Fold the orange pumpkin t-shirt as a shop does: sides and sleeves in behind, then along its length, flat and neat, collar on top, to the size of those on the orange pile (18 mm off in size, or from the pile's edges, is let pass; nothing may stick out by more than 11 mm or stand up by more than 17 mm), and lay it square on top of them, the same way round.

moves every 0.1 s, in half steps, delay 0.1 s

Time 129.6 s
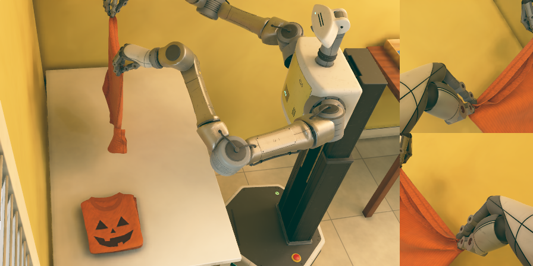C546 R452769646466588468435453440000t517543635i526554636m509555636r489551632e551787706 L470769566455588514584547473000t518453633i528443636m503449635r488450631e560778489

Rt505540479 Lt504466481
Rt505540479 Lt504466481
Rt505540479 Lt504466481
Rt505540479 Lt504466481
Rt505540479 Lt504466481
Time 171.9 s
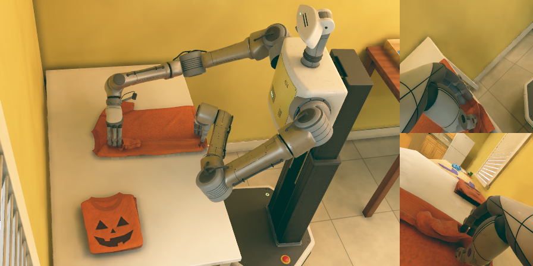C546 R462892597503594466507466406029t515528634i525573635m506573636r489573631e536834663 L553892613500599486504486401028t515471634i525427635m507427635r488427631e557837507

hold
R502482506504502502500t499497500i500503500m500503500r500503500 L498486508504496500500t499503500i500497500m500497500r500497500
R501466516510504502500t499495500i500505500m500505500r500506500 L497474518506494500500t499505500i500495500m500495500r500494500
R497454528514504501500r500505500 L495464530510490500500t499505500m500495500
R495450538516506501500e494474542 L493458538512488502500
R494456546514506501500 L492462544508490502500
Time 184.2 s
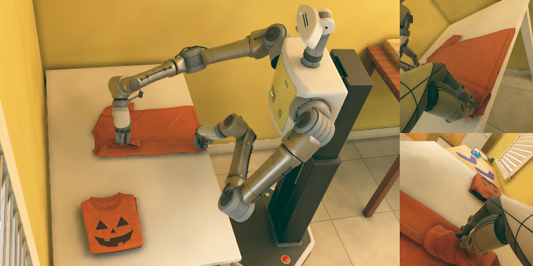C546 R471887594501599490515490402000t518546635i526555636m504549634r489551631e537832668 L554893601497600502590504457000t518453634i526447635m509446637r488448632e579857501

R493488524488494498500t505538480e492486502 L508500502t505464480
R493490524490494498500t505538479 L508500500t505464480
R493490524490496498500t505539479i492476488 L508498502t505464480
R497494520492496498500t505539479m499491495 L508500500t505464480
R499496516494496498500t505539479 L506500500t505464480
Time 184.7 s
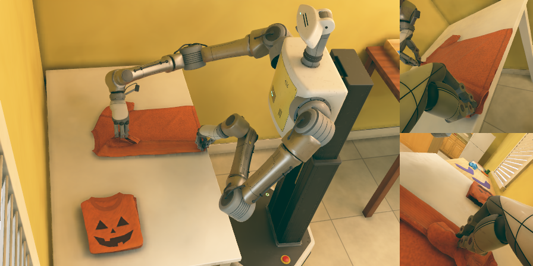C546 R468884599504598479520479404000t518545635i526555636m507551634r489552631e536830670 L556893601497600501590504457000t518453634i526447635m509446637r488448632e580858502

R498496508t505539479 L506500500t505464480
Rt505539479 L504498500t505464480
Rt505539479 Lt505464480
Rt505539479 Lt505464480
Rt505539479 Lt505464480
Rt505539479 Lt505464480
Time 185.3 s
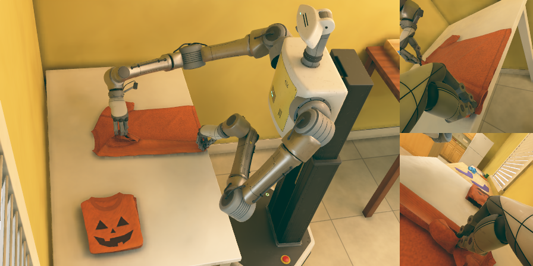C546 R468884602505597477521476405000t518545635i527555636m508552635r489552632e535830670 L556893601497600501590504457000t518453634i526447635m509446637r488448632e580858502

Rt505539479 Lt505464480
Rt505540479 Lt505464480
Rt505540479 Lt505464480
Rt505540479 Lt505464480
R502498502498500500500t505540479 Lt504468483i493517491m497511493r500498500
R500500508496498500500t505540479 Lt501487493i497506496m498501496r500491500
R499502514494496498500t505540479 Lt498508499i499490500m499489498r500487501
R495504518490494496500t505540479m497489494 Lt497518501i498484500m498483500r500483501
R493508520490492496500t505540479 L504498498i498489500r500488500
R495510520490492498500t505540479 Li499490501m499492501
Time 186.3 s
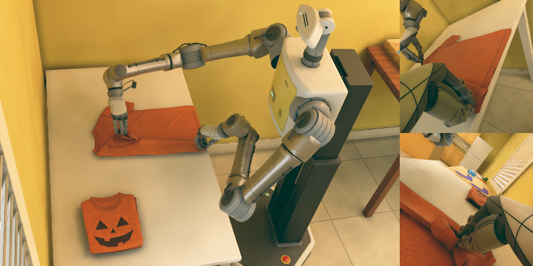C546 R467885604507596472523471407000t518545635i527555636m508552635r489552632e535829668 L556893601497600501590504457004t517458633i526439635m508438634r488435632e580858502

R495510518490494498500t505540479 L504498498
R495510518490494496500t505540479
R497508514492494498500t505540479 L504498500
R502504506496496498500t505540479 L504496498
R508500502t505540479e476462443
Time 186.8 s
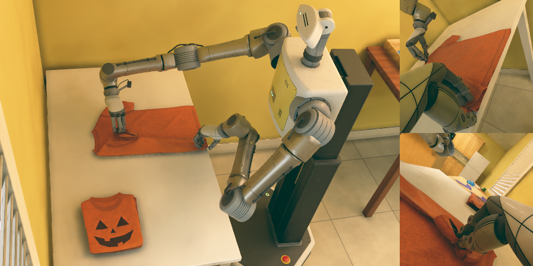C546 R464888609511592463528462412000t518545635i527555636m508552635r489552632e529822657 L557893601497600501590504457023t515469634i525429636m507430636r488429632e580858502

R510496498500498500500t505540479e489480468
Rt505540479 Le490494496
Rt505540479
R508494500502500500500t505540479
Rt505540479
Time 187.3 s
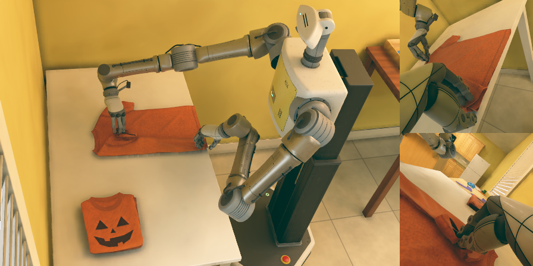C546 R465889609512592463529461413000t518545635i527555636m508552635r489552632e526817650 L557892601497600502590504457024t515469634i525429636m507430636r488429632e579858502

Rt505540479
Rt505540479
Rt505540479
Rt505540479
R506500500500504502500t505540479e511528526
R506500500502510502500t505540479e530562563
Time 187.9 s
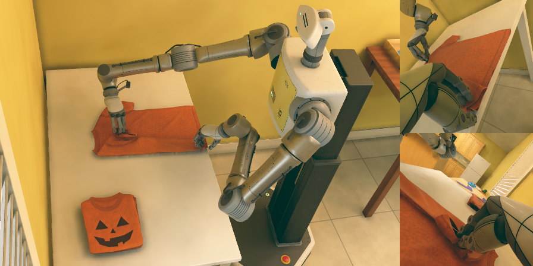C546 R465889609513592463529461413000t518545635i527555636m508552635r489552632e526817650 L557893601497600501590504457024t515469634i525429636m507430636r488429632e579858502

R510504502502518500500t505540479
R510506502502524502500t505540479
R508508500502526502500t505540479
R506508498504526502500t505540479
R504506498502522502500t505540479
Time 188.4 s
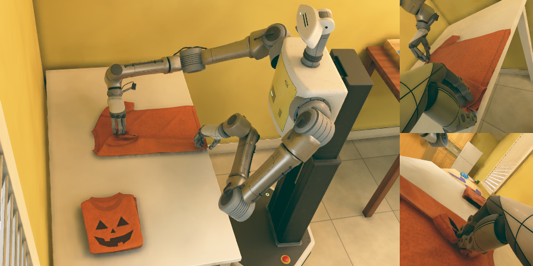C546 R465891609506593465515464408000t518545635i527555636m508552635r489552632e537833668 L557893601497600501590503457024t515469634i525429636m507430636r488429632e579858502

R504504500502516502500t505540479
R504502500500508500500t505540479
Rt505540479
Rt505540479
Rt505540479
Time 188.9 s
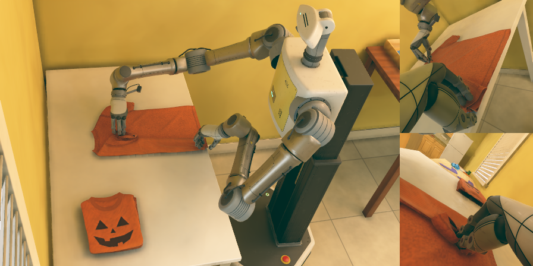C546 R465892609502594466505466406000t518545635i527555636m508552635r489552632e542838673 L557893601497600501590503457024t515469634i525429636m507430636r488429632e579858502

Rt505540479
R502498500502500500500t504533483i494481491m497493495r500502500
R500498500504502500500t501512493i497498498m498503498r500508500
R500498502504502502500t498491499i499510500m500516501r500514501
R500498502504500502500t497485500i499510499m500513501r500518501
R500498502506500500500t497482501i499512498m500516501r500511500
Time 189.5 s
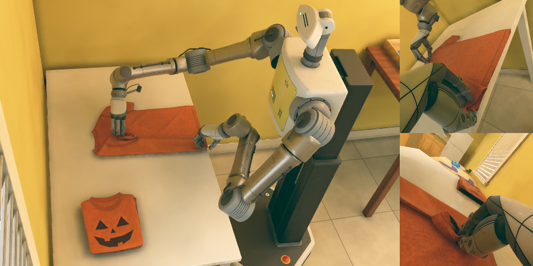C546 R465892610501595468504468405001t518544633i525561636m507561635r489562632e542838673 L557893601497600501590504457024t515469634i525429636m507430636r488429632e579858502

R500496502506500500500t498490501i500508500m500507500r500505499
R500496502t500498500i500503500m500503500
R500496502504500502500
R500496502504500500500i500499500
hold
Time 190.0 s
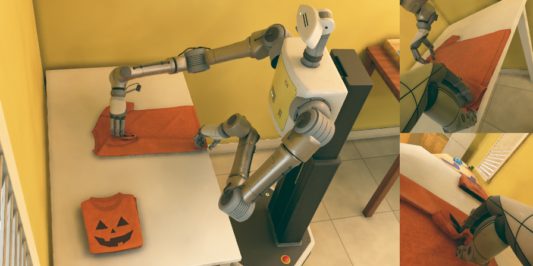C546 R464892611501596472504472404023t515531634i524570635m506570635r489570631e541837673 L557893601497600501590503457024t515469634i525429636m507430636r488429632e579858502

hold
hold
Rt500499500r500501500 L502496500500502500500i500501500r500501500
R502490504502502502500t499496500i500504500m500504500r500504500 L502484500500504498500t499503500i500497500m500497500r500497500
R500480510506502502500t499493500i500507500m500507500r500508500 L500470500498508498500t499506500i500494500m500494500r500494500
R499470516508504500500t499493500i500508500m500507500 L500454502498512498500
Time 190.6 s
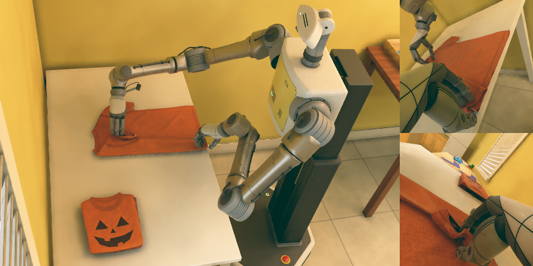C546 R464891612500596473503473404027t515529634i525572635m506572635r489572631e541837674 L557891601498600501589503455026t515470634i525428636m507428636r488428632e579857502

R497464520510504500500i500505500r500505500 L498446506498516496500
R495468526510504502500m500502500 L498458510498518496500
R495474526506504500500 L496474512500520498500
R495478528504504500500 L497484516500522500500
R495478526504502500500 L495488518500522500500e470472501
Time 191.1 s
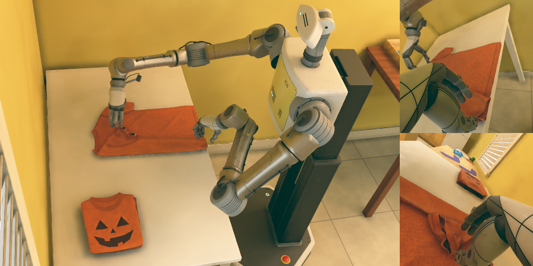C546 R462884618500598480500480402038t514524634i525578635m506578635r489579631e541834679 L556881604500600500581500442035t514475634i525423636m507424636r488423632e571851503

R495480526506502500500 L493488524500520500500e468472505
R493482528506504500500 L493490528500520500500
R493482528 L491490532502520500500
R495482528504502500500 L489492536502520500500
R493484528506502500500 L490492540502520500500
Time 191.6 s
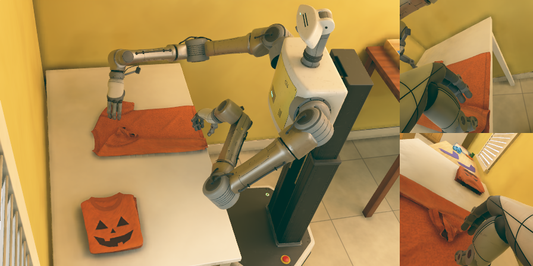C546 R460880626499599484498484401038t514524634i525578635m506578635r489579631e541830683 L554879611500600500569500427035t514475634i525423636m507424636r488423632e564845506

R493484526506504500500 L488492545500520500500
R493486526 L486492551500520500500
R493486528504502500500 L484494555500520500500
R491486530504502500500 L482494559502520500500e470472541
R491486528506504502500 L482494561502522500500e470470545
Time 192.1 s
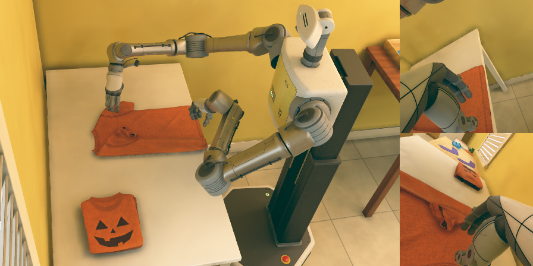C546 R457877634500599488495488401038t514524634i525578635m506578635r489579631e540827686 L550877625500600499554499416035t514475634i525423636m507424636r488423632e556839515

R491490528 L481496565502522502500e474472551
R493490528504502500500 L481496569502520502500e478472557
R491490530504504500500 L479496575502520500500
R491492528506504500500 L479496577502520500500
R491494526 L479496575502518500500
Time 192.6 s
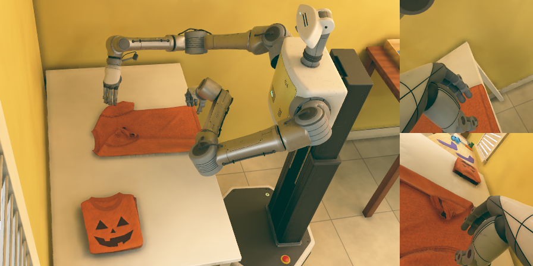C546 R454875643499600492492492401038t514524634i525578635m506578635r489579631e539824687 L544877644500600499536499407035t514475634i525423636m507424636r488423632e549831530

R493494522504502500500 L481496567502516502500
R495496518504502500500 L484496555502512502500
R498496512 L489496538502510502500
R500496506 L495498520
hold
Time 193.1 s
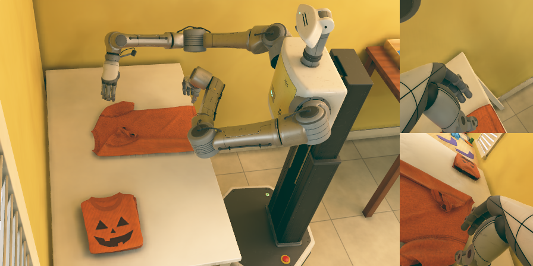C546 R452874648499600495491495401038t514524634i525578635m506578635r489579631e537821687 L539877659500600500524500403035t514475634i525423636m507424636r488423632e547825545

hold
hold
L504498498
hold
L504498498
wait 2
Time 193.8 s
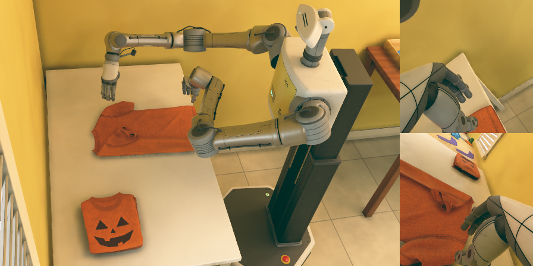C546 R452874648499600495491495401038t514524634i525578635m506578635r489579631e537821687 L539877659500600500525500403035t514475634i525423636m507424636r488423632e547825546

hold
R509498480504506500500
R516498457508512498500
R524498437510518498500
R529498423512522496500
R531500419512524496500
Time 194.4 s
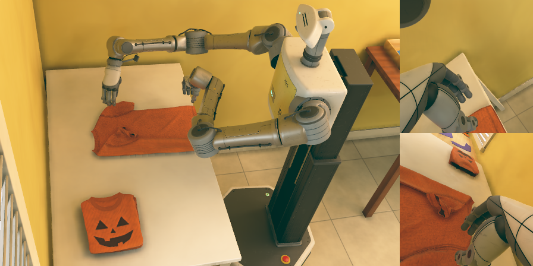C546 R455874639501600501481501402038t514524634i525578635m506578635r489579631e539824688 L539877659500600500525500403035t514475634i525423636m507424636r488423632e547825546

R531504423512524496500
R531506431514524495500 L502498498
R531506433514526495500
R532506437512526496500
R530508443512524496500
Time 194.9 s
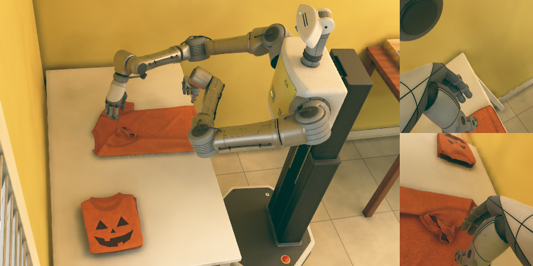C546 R463876621507599512459514410038t514524634i525578635m506578635r489579631e541830684 L539877659500600500525500403035t514475634i525423636m507424636r488423632e547825546

R530512449514524495500
R530514453514524495500
R532524455514524493500
R532536459512522492500e497514466
R527546473510518494500e495504482
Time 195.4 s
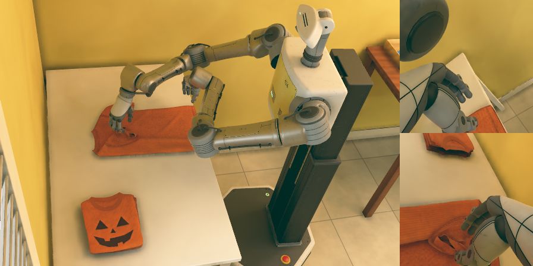C546 R471881608516596521442527423038t514524634i525578635m506578635r489579631e541835676 L539877659500600500525500403035t514475634i525423636m507424636r488423632e547825546

R517548485506512496500e494496492
R510540496504506498500e494494498
R504528498e496494498
R502516500e498496498
hold
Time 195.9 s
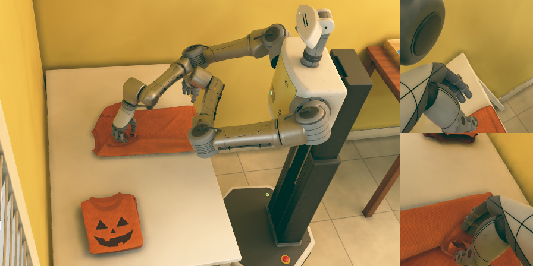C546 R474892606521595524437532429038t514524634i525578635m506578635r489579631e540835675 L539877659500600500525500403035t514475634i525423636m507424636r488423632e547825546

hold
hold
R506498502
R510498506
R514498511
R517496517498500500500
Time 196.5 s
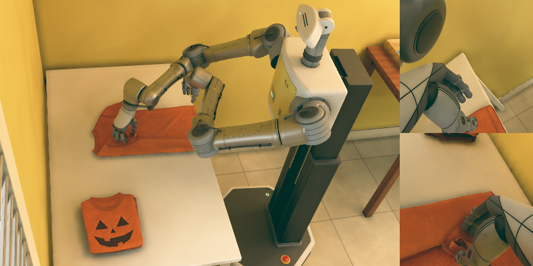C546 R474892607521595524437531429038t514524634i525578635m506578635r489579631e541835676 L539877659500600500525500403035t514475634i525423636m507424636r488423632e547825546

R517498517
R519500517
R519498517
R519498517
R519498517
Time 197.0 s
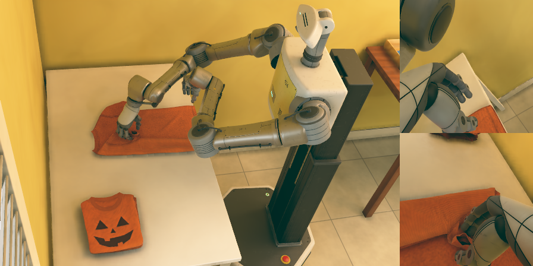C546 R478892611520595523437531429039t514524634i525578635m506578635r489579631e544836682 L539877659500600500525500403035t514475634i525423636m507424636r488423632e547825546

R519498517
R517498515
R515500513
R512498512
R510498508
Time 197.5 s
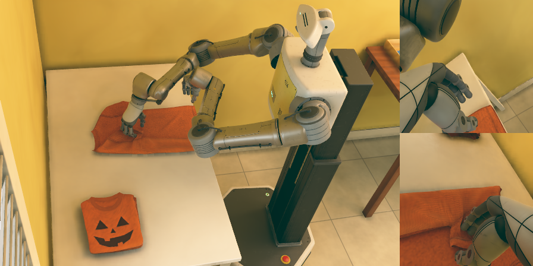C546 R483892616520595523437531429039t514524634i525578635m506578635r489579631e547836687 L539877659500600500525500403035t514475634i525423636m507424636r488423632e547825546

hold
hold
hold
R502484504496494504500t500503500i500497500m500497500r500497500
R502468510492490506500t500505500i500498500m500499500r500494500
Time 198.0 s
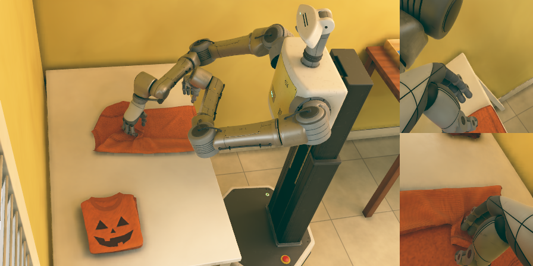C546 R484892617520595523437530428038t514524634i525578635m506578635r489579631e548837688 L539877659500600500525500403035t514475634i525423636m507424636r488423632e547825546

R501456518488486508500t501513498i500494499m500497499r500494500
R499454524486480511500t500501500i500499500m500499500r500499500
R493462530488478508500m500499500
R487472533490478504500
R481480533490476502500
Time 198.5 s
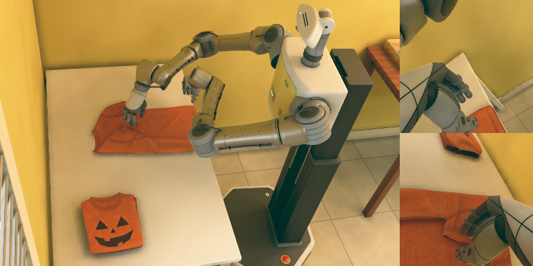C546 R482883623509598515448518416031t515528634i525575635m506575635r489575631e551832698 L539877659500600500525500403035t514475634i525423636m507424636r488423632e547825546

R475480535488476502500t500499500
R469482537490476502500
R464484539490476504500
R456486542490478504500
R450488544490478504500
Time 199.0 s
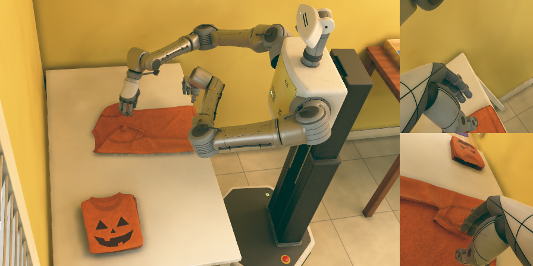C546 R473879633504600507468508406032t515527634i525575635m506575635r489575631e550826702 L539877659500600500525500403035t514475634i525423636m507424636r488423632e547825546

R446488544492476502500
R442492546492476502500
R440492544492478504500
R446494540492482504500
R455494534494486504500
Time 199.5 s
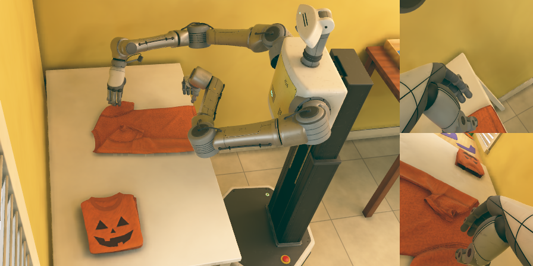C546 R457877645501600499488499401032t515527634i525575635m506575635r489575631e542820695 L539877659500600500525500403035t514475634i525423636m507424636r488423632e547825546

R469496523496488502500
R486498511
R498496504
hold
hold
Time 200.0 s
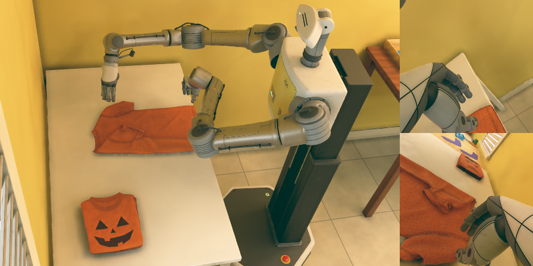C546 R451877649500600496494496400032t515527634i525575635m506575635r489575631e535816687 L539877659500600500525500403035t514475634i525423636m507424636r488423632e547825546

R506498494 L505496486500496500500
R508498492500502502500 L509492472500490500500
R510498488500504502500 L510488454500486500500
R511496486500506500500 L514488443500482500500
R513498481500506500500 L516488439500480498500
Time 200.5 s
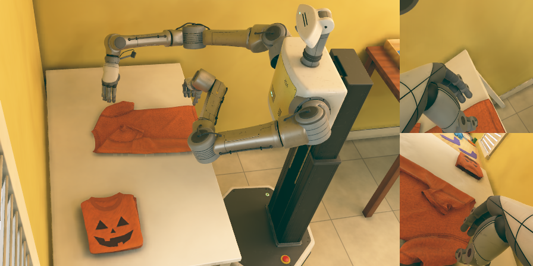C546 R452877647499600496493496400032t515527634i525575635m506575635r489575631e536817689 L541875652500600500532500405035t514475634i525423636m507424636r488423632e547827541

R513498481500506500500 L516488439500480498500e504512452
R515500479500506500500 L516488439498480500500
R515500479500506500500 L516490439498478500500
R515500477500506500500 L516492439500478500500
R515500475498506500500 L516492437500480500500
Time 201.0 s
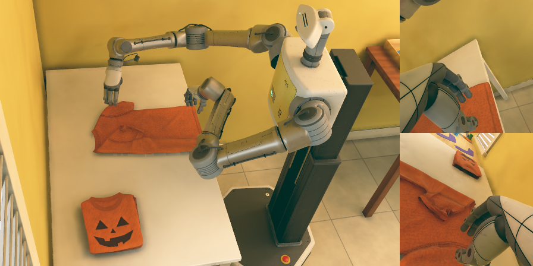C546 R455877643499600496487496401032t515527634i525575635m506575635r489575631e539820692 L544872636500600500550500413035t514475634i525423636m507424636r488423632e550832527

R517502475498506502500 L516494437498480500500
R517500475500506502500 L516498439498480498500
R521502471500506500500 L515500435498480498500
R523504465498506500500e506508504 L515500431498482500500e518510447
R524506459498508500500 L517498429498482500500e520508445
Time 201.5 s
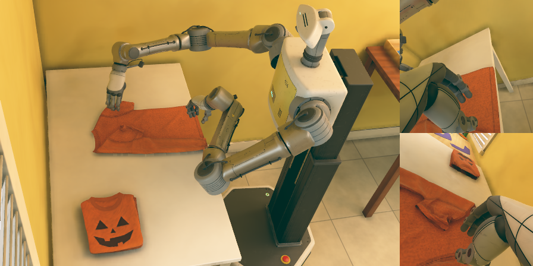C546 R459878636499600496481495402032t515527634i525575635m506575635r489575631e543823694 L548872620500600501565500424035t514475634i525423636m507424636r488423632e555837514

R524506457498508500500 L517498427500480500500e524510443
R526510455498508500500 L515500427500480500500
R526512457498508500500 L513500429498482500500
R522514461500508502500 L511500436498482500500
R521518467500506502500 L512500443498482500500
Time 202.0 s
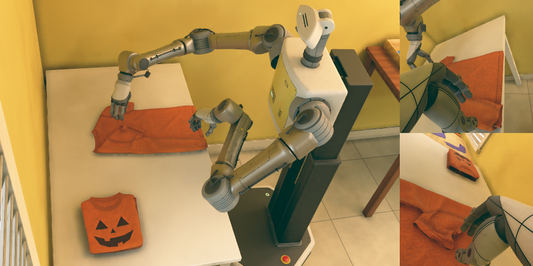C546 R465881625498600494474494404032t515527634i525575635m506575635r489575631e546827695 L551871601500600501577500436035t514475634i525423636m507424636r488423632e562841500

R515520477498506500500 L510500454498482500500
R511524486498506500500 L509498464498484500500
R508534494 L507500476
R504542498 L505500484
R502540500 L504500488500500500500e501490486
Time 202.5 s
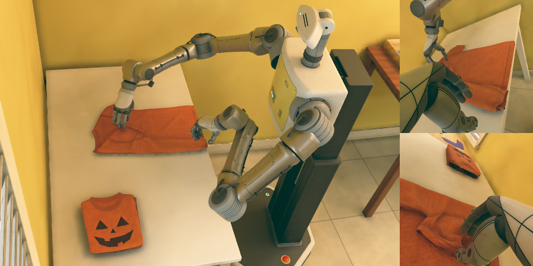C546 R468889620498600494470494405032t515527634i525575635m506575635r489575631e548832694 L553872591500600500584500446035t514475634i525423636m507424636r488423632e568843492

R504530500
R504516500
L504498498
hold
hold
Rt500502500i500498500m500499500r500498500
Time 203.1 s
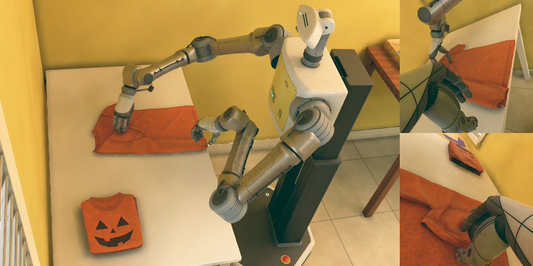C546 R468895621498600494470493405032t515527634i525575635m506575635r489575631e549835692 L553872590500600500584500446035t514475634i525423636m507424636r488423632e569842490

Rt501505500i500495500m500495500r500495500
Rr500495500
Rt501504500i500495500m500495500r500495500
Rt501504500i500495500m500495500r500495500
Ri500495500m500495500r500495500
Rt501504500i500495500m500495500r500495500
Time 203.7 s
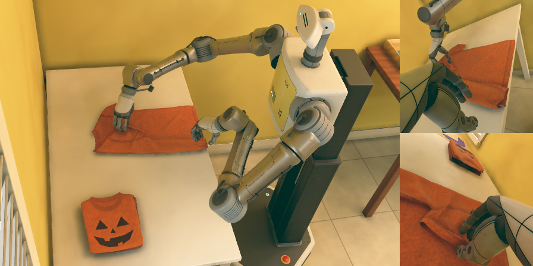C546 R468895621498600494470493405019t516533634i525568636m506568635r489567631e549835692 L553872590500600500584500446035t514475634i525423636m507424636r488423632e569842490

Rt501504500i500494500m500495500r500495500
Rt501504500i500494500m500495500r500495500
Rt501504500i500494500m500495500r500495500
Rt501504500i500494500m500495500r500495500
Rt501504500i500493499m500494499r500495500
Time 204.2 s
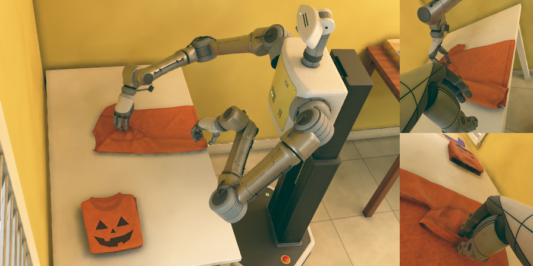C546 R468894621498600494470493405006t517538634i525560636m506561636r489560632e549835692 L553872590500600500584500446035t514475634i525423636m507424636r488423632e569842490

Rt501505500i500493499m500494500r500494500
Rt501505500i500493499m500494500r500494500
Rt501507500m500494500
Rt501504499i499497499m500497499
Rt502520493i497490496m500493496
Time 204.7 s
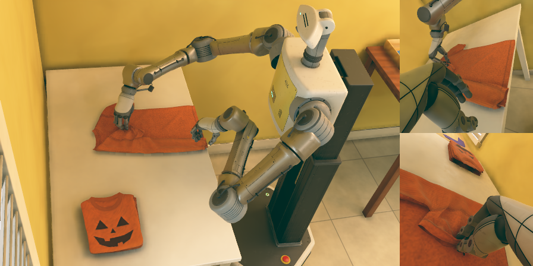C546 R468894621498600494470493405000t516539636i526554636m507556637r489552632e549835692 L553872590500600500584500446035t514475634i525423636m507424636r488423632e569842490

Rt504534485i494482492m499488494
Rt506543478i493477488m499486492
Rt506543478
Rt506542479i492479489
Rt505540479i492477488m503490495
